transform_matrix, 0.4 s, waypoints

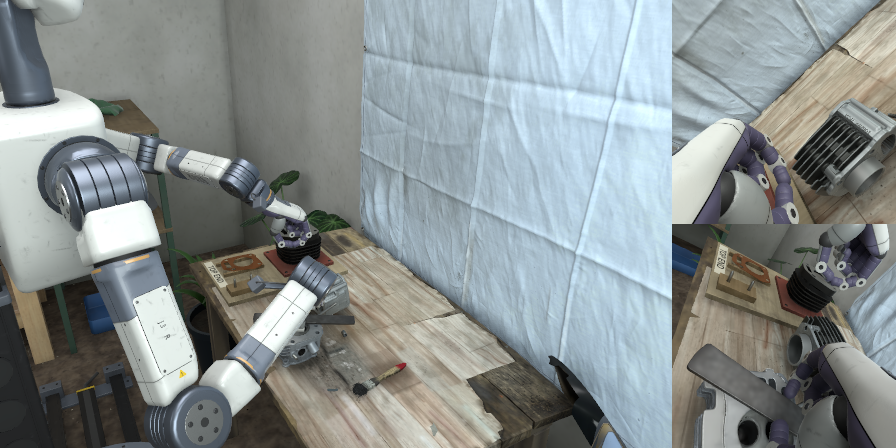R 433 -162 74, 3 16 -99, 58 80 15, 13, tips 17 28 107, 18 66 108, 6 45 63, -10 43 56, -22 42 51. L 540 5 148, 5 0 -100, -94 32 -5, 0, tips 17 -39 106, 20 -51 108, 7 -44 68, -10 -41 61, -21 -40 55. Base. Camera -128 -972 764, 57 70 -42, 77 -64 0
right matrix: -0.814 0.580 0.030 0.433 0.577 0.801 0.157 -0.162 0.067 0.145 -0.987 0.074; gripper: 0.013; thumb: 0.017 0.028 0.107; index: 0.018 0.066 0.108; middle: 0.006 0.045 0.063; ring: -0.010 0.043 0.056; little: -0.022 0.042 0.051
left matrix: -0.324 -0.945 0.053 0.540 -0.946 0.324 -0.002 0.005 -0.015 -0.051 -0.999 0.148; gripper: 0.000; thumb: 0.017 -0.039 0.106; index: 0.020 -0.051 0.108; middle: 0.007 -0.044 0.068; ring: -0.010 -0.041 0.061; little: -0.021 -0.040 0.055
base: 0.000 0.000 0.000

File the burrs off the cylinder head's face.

right matrix: -0.815 0.577 0.050 0.433 0.576 0.797 0.185 -0.210 0.067 0.180 -0.981 0.063; gripper: 0.000; thumb: 0.019 0.053 0.092; index: 0.023 0.038 0.089; middle: 0.006 0.044 0.062; little: -0.021 0.041 0.051
left matrix: -0.324 -0.945 0.052 0.540 -0.946 0.325 -0.002 0.004 -0.015 -0.050 -0.999 0.148; thumb: 0.018 -0.041 0.105; index: 0.019 -0.049 0.107
